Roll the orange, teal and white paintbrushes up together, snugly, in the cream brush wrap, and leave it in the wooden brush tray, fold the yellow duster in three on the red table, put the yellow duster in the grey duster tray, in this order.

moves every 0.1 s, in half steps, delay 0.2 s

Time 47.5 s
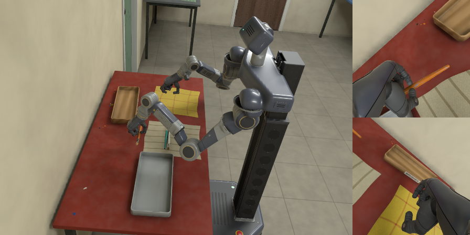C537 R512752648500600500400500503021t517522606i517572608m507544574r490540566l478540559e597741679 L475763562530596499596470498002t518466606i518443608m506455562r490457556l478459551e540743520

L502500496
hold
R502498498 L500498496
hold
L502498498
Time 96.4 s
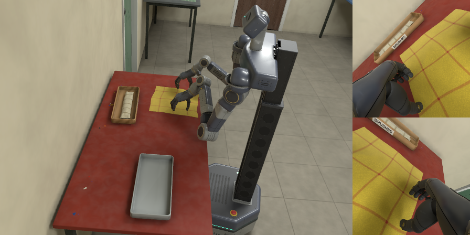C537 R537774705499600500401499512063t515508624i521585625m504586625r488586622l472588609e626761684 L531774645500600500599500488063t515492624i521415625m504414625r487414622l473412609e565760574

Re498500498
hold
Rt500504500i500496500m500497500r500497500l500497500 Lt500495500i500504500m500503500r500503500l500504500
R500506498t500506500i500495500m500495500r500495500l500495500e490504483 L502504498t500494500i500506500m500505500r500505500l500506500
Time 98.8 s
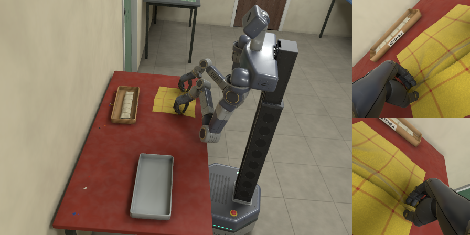C537 R538778705500600500401500512014t515530625i521558626m504560625r488556622l473557609e616764663 L531778645500600500599500488011t515468625i521442626m504441625r487448622l473445609e568761572

Rt500508499i500494499m500495500r500495500l500495500 Lt500495500i500506500m500505500
Rt501507499i500493498m500495500r500495500 Lt500495500i500507499m500505500
Ri500494499m500495500 Lt500494500i500507498m500505500
Rt500501500m500495500 Lt500498499i500503499m500505500
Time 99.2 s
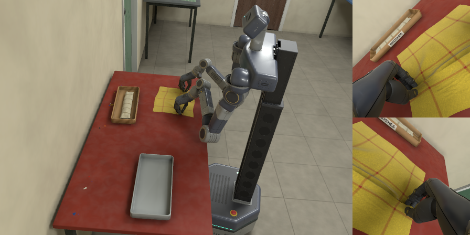C537 R538778705500600500401500512002t515537625i521552626m504554625r488550622l472550610e616764663 L531778645500600500599500489000t515462625i521447626m504447625r487453622l473451609e568761572

Rt501505499i499497499m500499499 Lt501491497i499506498m500502499
Rt502516495i498492497m500496498 Lt502481493i498512495m501504497
Rt503525490i498487494m500494496 Lt503471488i498516493m501506496
Rt503529488i498485493m501492496 Lt504469487i498517493m501507496
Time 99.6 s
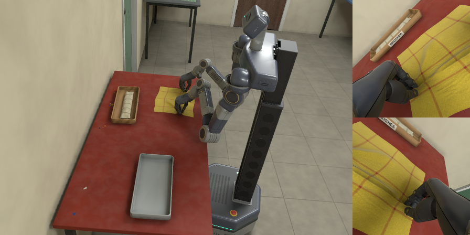C537 R538778705500600500401500512000t515537625i521551626m504552625r488547622l472549610e616764663 L531778645500600500599500489000t515463625i521449626m504450626r487453622l473451609e568761572

hold
hold
hold
hold
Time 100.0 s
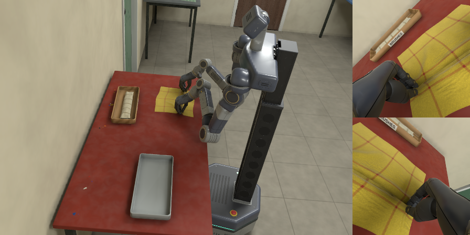C537 R538778705500600500401500512000t513539624i517553626m505551625r488547622l472549610e616764663 L531778645500600500599500489000t515462625i523450626m504450625r487453622l473451609e568761572

hold
R498502502 L500502500
R496496503 L498494500
R490482503500500498500 L490480501500500498500
R484468502e529488609 L486468502500500498500
R486466500500500498500e510486585 L488468502500500498500
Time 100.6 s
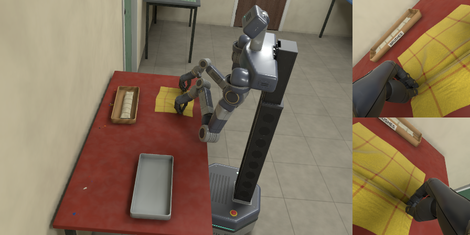C537 R537778705501600499401501512000t513539624i517553626m505551625r488547622l472549610e617765665 L531777645501600500599499488000t515461625i523450626m504450625r487453622l473451609e567761572

R490474497e500488557 L490476501500500498500
R496486497 L496488499
L500496498t503471487
R502498498
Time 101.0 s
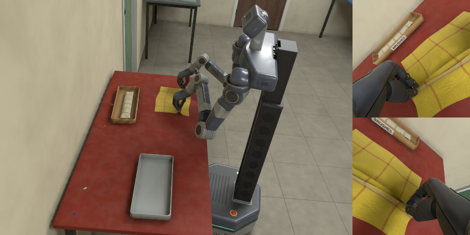C537 R534772705503600499401503512000t513539624i517553626m505551625r488547622l472549610e620762684 L528772646502600500599498489000t515461625i523450626m504450625r487453622l473451609e562759575

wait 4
L499500496
hold
hold
hold
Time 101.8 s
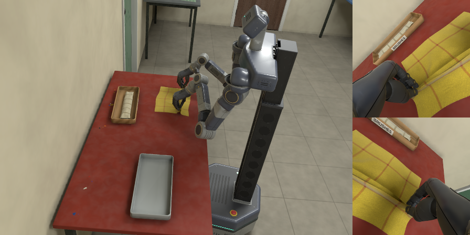C537 R534771705502600499401502512000t513539624i517553626m505551625r488547622l472549610e620762685 L528771646503600500599497488000t515461625i523450626m504450625r487453622l473451609e562759576

R492494501499500496500 L492494499500500498500
R480486501499500494500 L480486501499500494500
R462478505498500488500 L462476503498500488500
R448474507500500482500 L448472505498500482500
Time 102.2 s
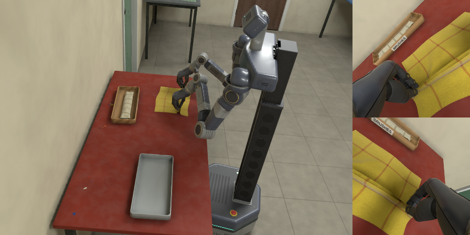C537 R533771705504600499401504512000t513539624i517553626m505551625r488547622l472549610e620761688 L526771646504600499599496488000t515461625i523450626m504450625r487453622l473451609e561759576

R434480507499500478500 L434482507499500476500
R428492506497500476500 L428494506499500474500
R430502505497500474500 L430504503497500474500
R436512505497500476500 L436512505497500476500
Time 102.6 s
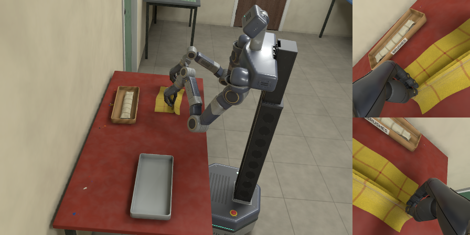C537 R521767707519598498403519512000t513539624i517553626m505551625r488547622l472549610e606751710 L514766647519598498597481489000t515461625i523450626m504450625r487453622l473451609e552753581

R444520504497500478500 L446520503499500478500
R454524504499500480500e437460509 L454526502499500480500
R462526503500500484500 L460528503500500484500
R466526503498500486500 L466526503498500486500
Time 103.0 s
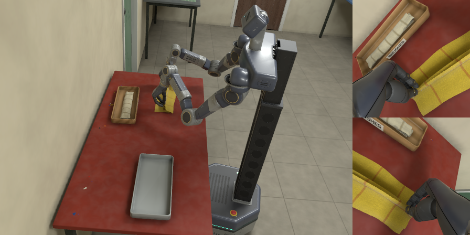C537 R507770708538592495408538511000t513539624i517553626m505551625r488547622l472549610e587739717 L501770649537593495592462489000t515461625i523450626m504450625r487453622l473451609e543746586

R476520501499500490500 L476520499498500488500
R486512500501500494500 L484512500499500494500
L494504499500500498500
R500498500
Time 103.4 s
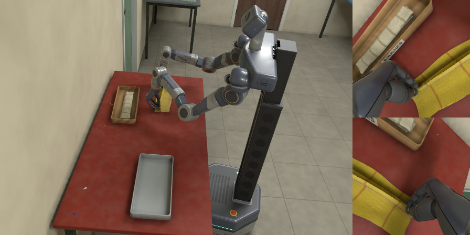C537 R501775709547588494413547510000t514539624i517553626m505551625r488547622l472549610e576733716 L494775649547588494587452490000t515461625i523450626m504450625r487453622l473451609e539741589

R502498500
hold
R502498498500500500500t504525489m500494497 Li496515493r500499500
Rt503513494i503493497m499503499r499509501l498508502 Lt502484494i497505498m500497500r499491502l497492502
Rt502489500i504514501m499516501r498524502l497521502 Lt501510500i500483502m499485501r498476502l497475503
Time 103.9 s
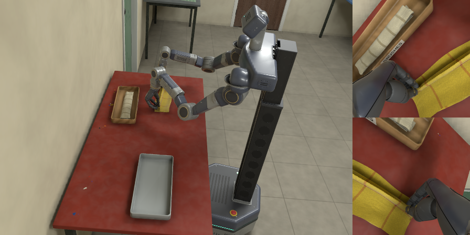C537 R500775709547588494413548510000t514539624i517553626m505551625r488547622l472549610e575733716 L494775650548588494587452490000t515461625i523450626m504450625r487453622l473451609e538740590

Rt501471501i503526501m500527501r499531500l500533500 Lt501529500i500469500m500467501r498465501l499467500
Rt500467501i502530500m500522501r501523499 Lt501534500i499468498m500472500r501476499l502474498
Rt500479500m500516500r502511499l502515498 Lt500522500i499481498r503490498
Ri500512498m500509499r501508499l502507498 Lt500508499i499490499m500493499r502494498l502494499
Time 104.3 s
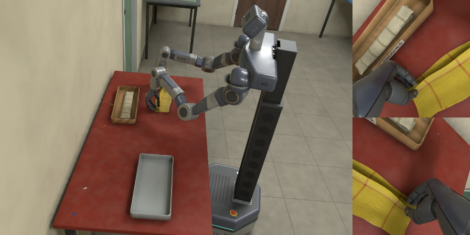C537 R501775709547588494413548510021t515530625i520565627m504567626r486569624l469569612e575733716 L494775650548588494587452490020t515469625i522434628m504433626r485430624l469428612e538740590

Ri500509499 L500502498i500493500m500495500
Ri500508499m500504500 Li500493500m500496500
Ri500508500m500503500 Li500493500
Ri500508500m500503500 Li500492500
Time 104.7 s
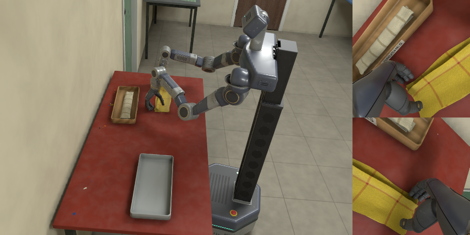C537 R501775709547588494413547510058t515509625i521581625m504582625r488583622l472586609e575732716 L494775650547588494587452490058t515491624i521419625m504417625r487416622l472413610e538740590

Rm500503500 Lm500497500
Ri501508500m500503500 Li500492500
Li500491499
R500502498 L500502498
R500498498500500500500m500502501 L498498498500500502500
R500492498501500504500i500507500 L498492498501500504500i500492500
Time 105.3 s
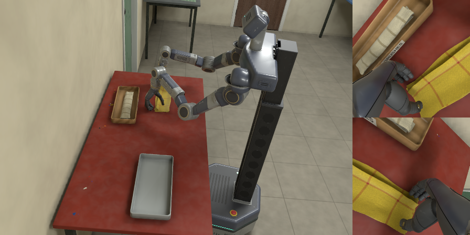C537 R501774709547588495412547510061t515509625i521584625m504585625r488585622l473587609e575732716 L494775650547588494587452490060t515491624i521417625m504415625r487415622l473413610e538740590

R498480498502498512500m500500501 L496478499502500512500m500501500e495498491
R496468499500496518500i500501500m500498500 L496466499502504518500i500500501m500502500
R500466498499486520500i500495501 L500466498507516519500i500505501
R503474496496472519500i500494501 L504476497508528517500i500507500
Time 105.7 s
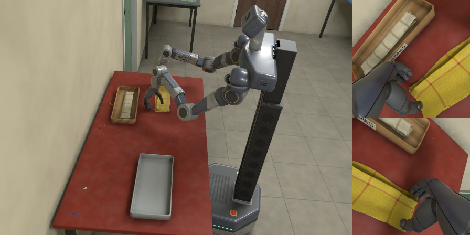C537 R499772710541591496410542510065t515509625i521591625m504586626r488585622l473587609e576733717 L492771650541591495590458489065t515491624i521409625m504414625r487415622l473413610e538740589

R505486495494460515500i500495500 L506488497510540513500i500505500
R510494497491450511500 L510496499511550509500
R512498496491446511500 L512498498511554509500
R514500496491446511500e511498509 L514498498511554509500
